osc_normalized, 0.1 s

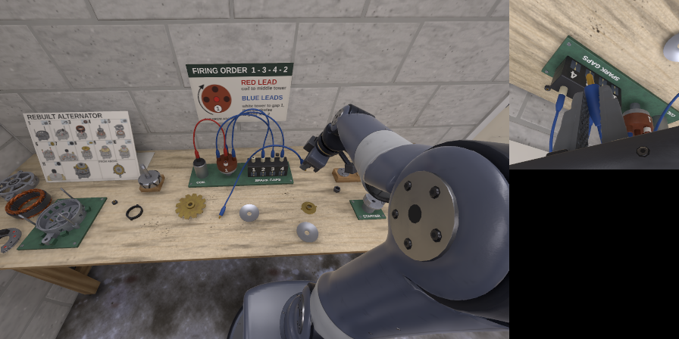R 457 -33 230, 38 20 -90, -79 57 -20, 14. Base. Head -2 46. Camera 21 150 663, 69 -3 -72, -4 -100 0

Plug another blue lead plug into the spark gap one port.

[0.118, 0.125, -0.040, 0.111, -0.045, -0.086, 1.00, 0.000, 0.000, 0.000, 0.000, 0.000]
